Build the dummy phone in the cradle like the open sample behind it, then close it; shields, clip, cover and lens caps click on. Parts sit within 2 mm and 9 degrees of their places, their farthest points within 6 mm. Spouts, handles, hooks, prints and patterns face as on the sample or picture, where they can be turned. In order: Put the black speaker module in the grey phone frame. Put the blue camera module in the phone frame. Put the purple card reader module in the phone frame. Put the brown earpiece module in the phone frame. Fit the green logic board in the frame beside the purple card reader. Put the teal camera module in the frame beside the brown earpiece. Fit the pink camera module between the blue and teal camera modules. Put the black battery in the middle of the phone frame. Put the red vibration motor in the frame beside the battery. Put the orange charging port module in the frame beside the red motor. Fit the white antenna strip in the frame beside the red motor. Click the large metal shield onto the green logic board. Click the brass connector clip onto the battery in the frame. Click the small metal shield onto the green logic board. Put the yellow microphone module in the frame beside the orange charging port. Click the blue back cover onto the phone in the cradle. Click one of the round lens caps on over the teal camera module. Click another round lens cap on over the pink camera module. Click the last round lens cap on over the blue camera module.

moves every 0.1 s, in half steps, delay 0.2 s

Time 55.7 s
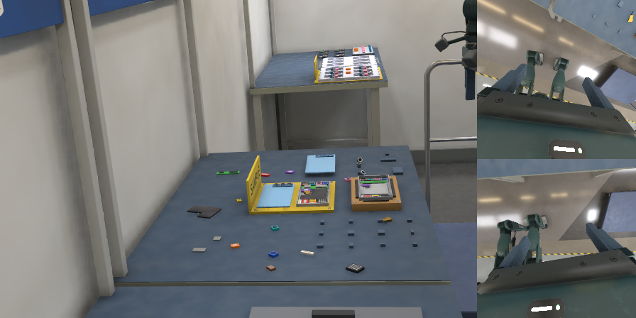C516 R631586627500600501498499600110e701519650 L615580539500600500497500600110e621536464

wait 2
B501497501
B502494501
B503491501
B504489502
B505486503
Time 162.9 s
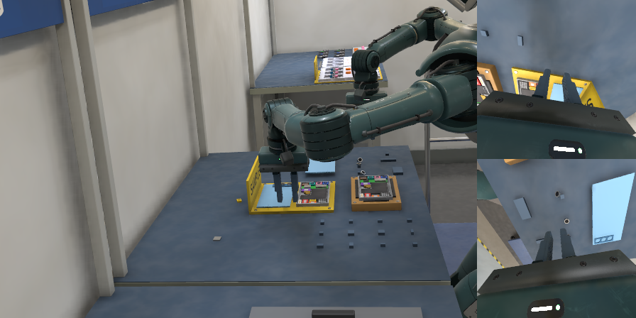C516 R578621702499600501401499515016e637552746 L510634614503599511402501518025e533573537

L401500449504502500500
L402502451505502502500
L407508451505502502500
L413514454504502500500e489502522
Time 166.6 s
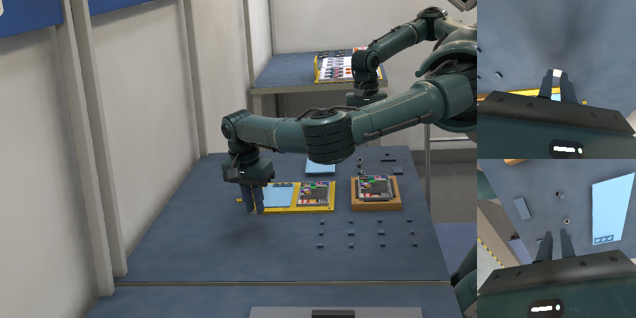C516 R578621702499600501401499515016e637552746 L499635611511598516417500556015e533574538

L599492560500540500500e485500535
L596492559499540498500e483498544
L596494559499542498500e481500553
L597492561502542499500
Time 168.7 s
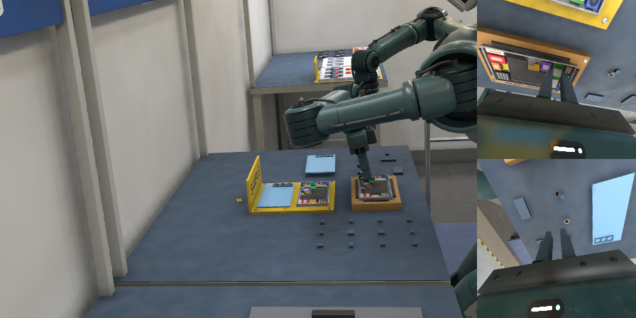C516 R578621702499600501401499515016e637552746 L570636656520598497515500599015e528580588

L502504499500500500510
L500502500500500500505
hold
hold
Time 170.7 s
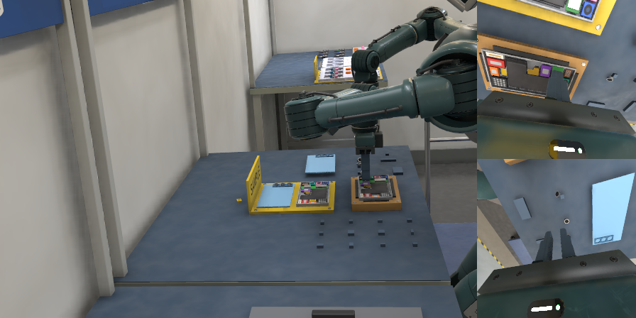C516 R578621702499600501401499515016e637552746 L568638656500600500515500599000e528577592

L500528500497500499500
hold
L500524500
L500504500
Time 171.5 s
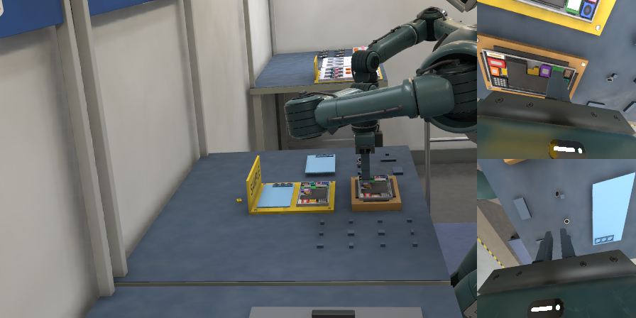C516 R578622702499600501401499515016e637552746 L568635656500600499515501599000e528576592

hold
hold
hold
B501498500
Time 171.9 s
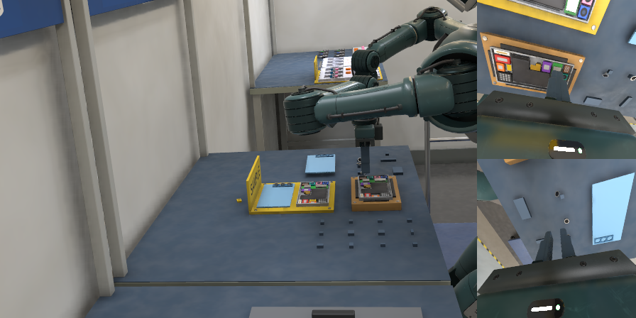C516 R578621702499600501401499515016e637552746 L568632656500600499515501599000e528575592

B503491500
B507483500
B509476500
B510473499
B510475499
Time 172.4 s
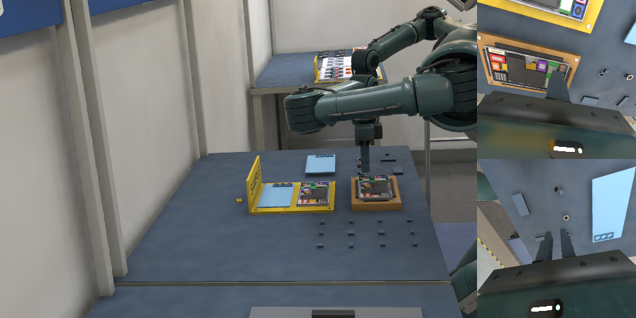C516 R579621707499600502401499515016e638552753 L569632661500600499515501599000e529575599

B508480500
B505488500
hold
hold
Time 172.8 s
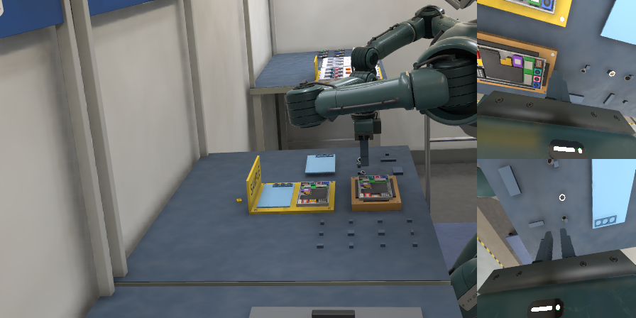C516 R580622717499600501401499516016e639552762 L570633672500600499515501599000e530575608

hold
hold
hold
hold
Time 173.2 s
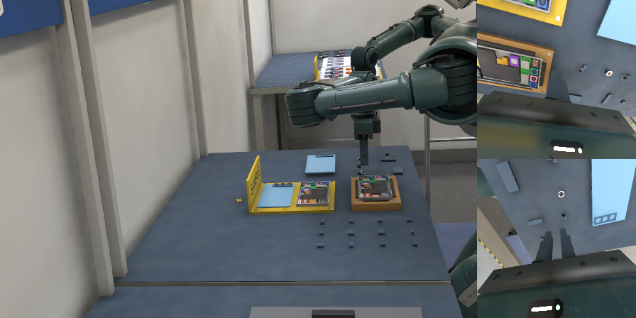C516 R580621718499600501401499516016e639552762 L570632672500600499515501599000e530575609

L479494495500484500525
L458488491501468502500
L440482487500452504500
L432480485500440504500
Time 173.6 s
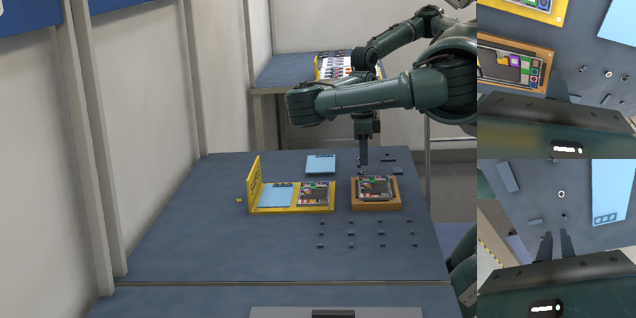C516 R580621718499600501401499516016e639552762 L567632672500600499507501600005e529574606

L429480482499434503500
L429480482497432504500
L427478483497430504500
L427478483497430504500
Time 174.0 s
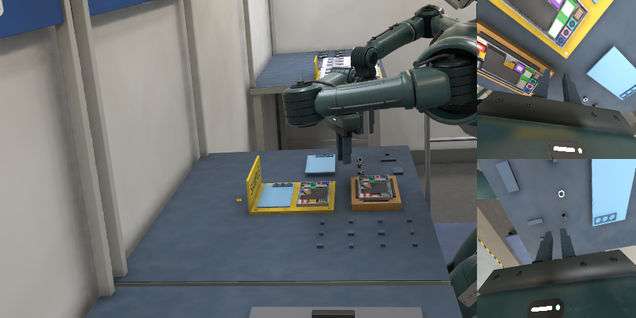C516 R580621718499600501401499516016e639552762 L553627668498600498462501593025e527571597

L429480482497430504500
L429480482496430505500
L427478483495430503500
L429478482496432502500
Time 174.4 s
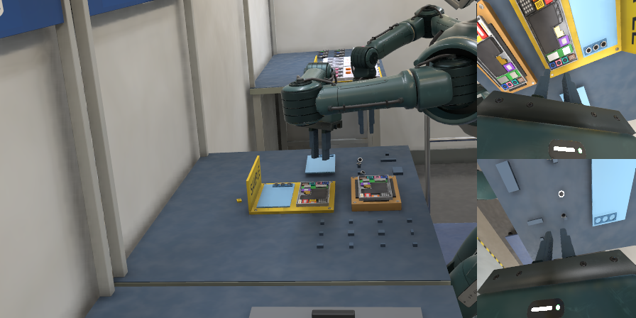C516 R580621718499600501401499516016e639552763 L537623664497600494420501560025e527569592

L430480481496432502500
L429480482496430502500
L430480484496430500500
L430478484496432500500
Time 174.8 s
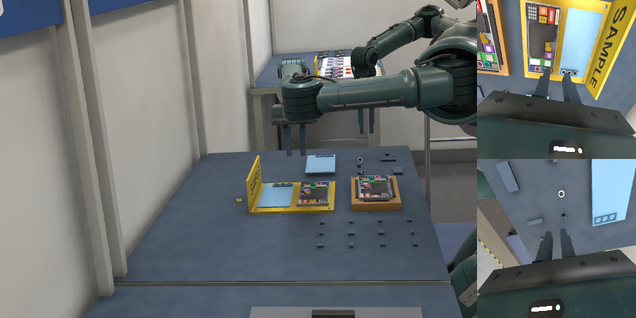C516 R580621718499600501401499516016e639552762 L521618660500599490401501511025e527566590

L431478486496432500500
L431480486496430500500
L430486484495430498500
L430494484496430497500
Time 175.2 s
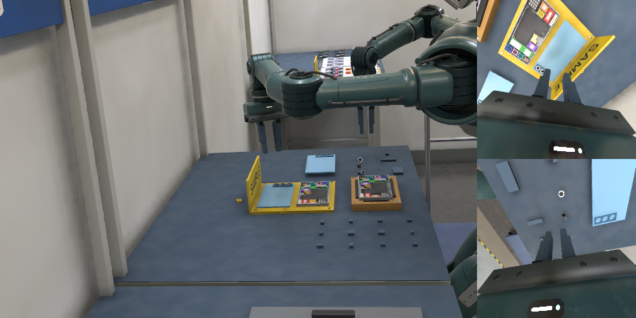C516 R580621718499600501401499516016e639552762 L508614657505599488406501465025e527565591

L435514485497432499500
L443536488497432499500
L462558493498430496500
L478570498498430496500
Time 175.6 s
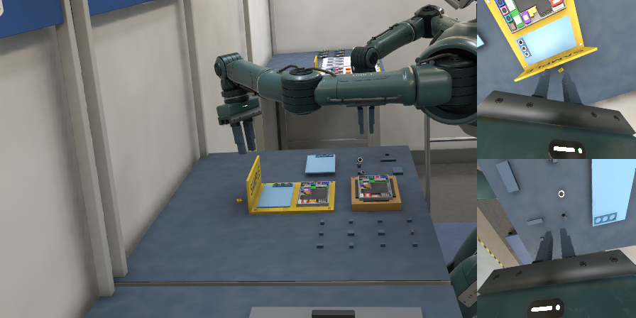C516 R580621718499600501401499516016e639552762 L491614653514598490442500418025e527565597

L491576500498436496500
L498574501501442497500
L501564502501452497500
L501552502499464498500
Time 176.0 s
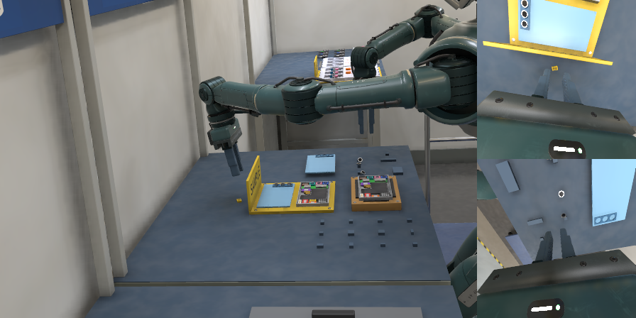C516 R580621718499600501401499516016e639552762 L487630652521598497489499401025e528573598

L501534502500482500500
L500520500
L500508500500500500500
hold
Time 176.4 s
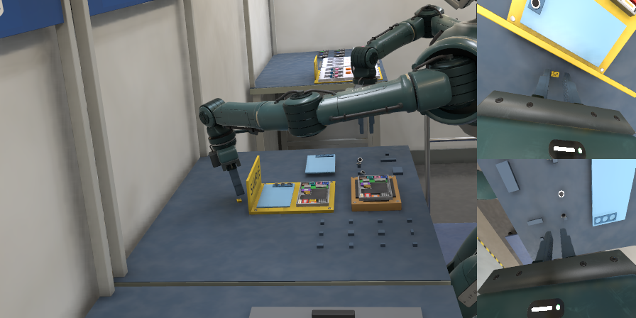C516 R580621718499600501401499516016e639552762 L487639652521598502511499401025e528577598

hold
hold
hold
L501512502500498500500
L501522502500494500500
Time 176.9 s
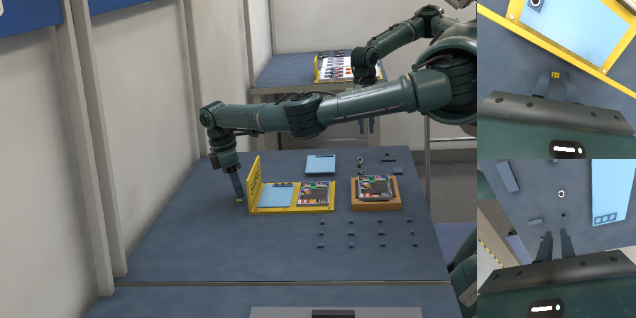C516 R580621718499600501401499516016e639552762 L487640652522598502511499401025e528578598

L503520501
L500510500
L500504500
hold
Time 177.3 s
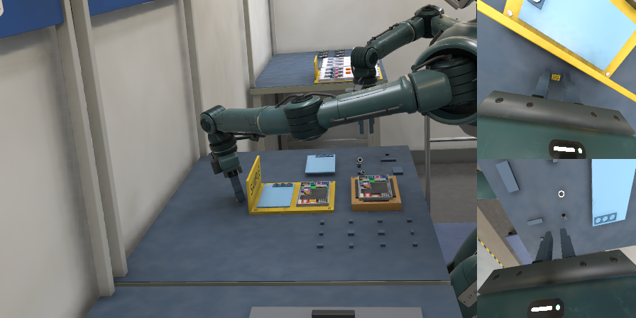C516 R580621718499600501401499516016e639552762 L488644653521598502514499401025e529579598

L500500500500500500487
hold
hold
hold
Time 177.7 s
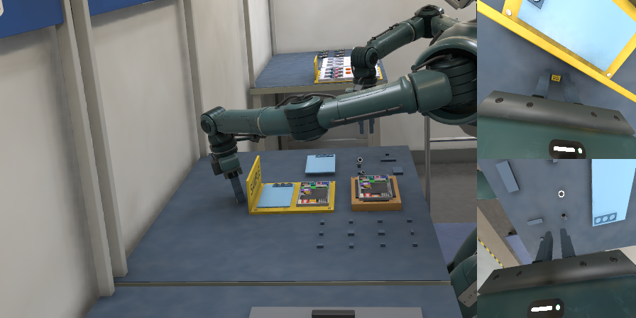C516 R580621718499600501401499516016e639552762 L488644653521598502514499401016e529579598

hold
L500500500500500500495
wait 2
R480506497500500500540 L500484500
R458514494500500500540 L500466500500502500500
R439520488500500500540 L500444500500516500500
R429524487500500500540 L502424499500532500500
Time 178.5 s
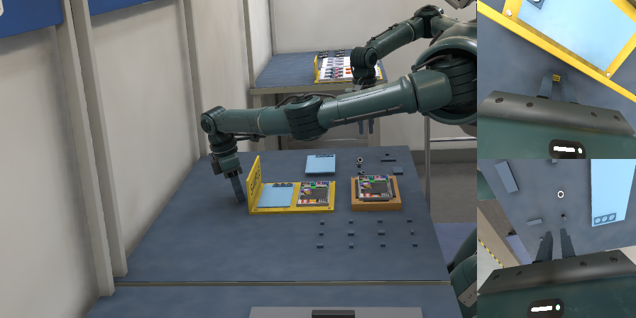C516 R579622718499600501401499516016e637552762 L488643653521598502514499401015e529579598

R424526487500500500540 L509406495500542500500
R422526486501500502540 L523400492500548500500
R422526486501500502539e437512464 L554418482500552500500
R427528488 L583448473499552498500
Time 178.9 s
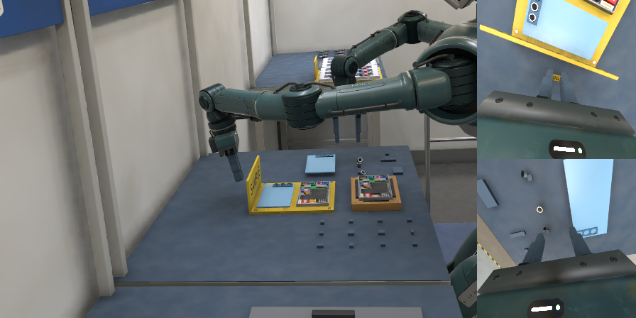C516 R564627715500600501401500516053e624555757 L488627652521598498493500400015e527571597

R440528490 L601484468499552498500
R454526491 L608506468499552498500e503500435
R475520496e483512486 L611518466499552498500e506506444
R493514499e493508495 L611520466499552498500
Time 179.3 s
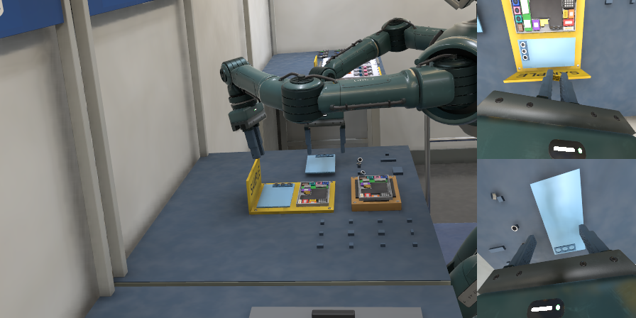C516 R547634712500600501401500516092e609560748 L507615647518598489451500413015e527567581

R498508501e500502500 L611520469499552498500
R500504500500498500500 L608522468499552498500
L608520468499552498500
L610522467499552498500
